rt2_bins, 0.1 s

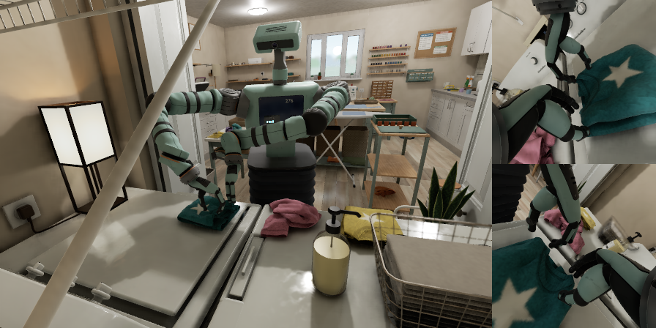R 472 -243 74, 0 0 -100, 18 98 0, 35, tips 12 15 104, 18 63 106, 3 63 105. L 389 -191 69, 0 1 -100, -100 -7 0, 35, tips 12 -15 105, 18 -63 106, 4 -64 105. Base. Camera 1126 -58 470, -93 -10 -35, -8 99 -6

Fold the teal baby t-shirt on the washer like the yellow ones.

0 128 130 127 127 128 131 143 128 128 128 128 128 128 128 128 128 128 124 127 127 128 131 143 128 128 128 128 128 128 128 128 128 128 128 128
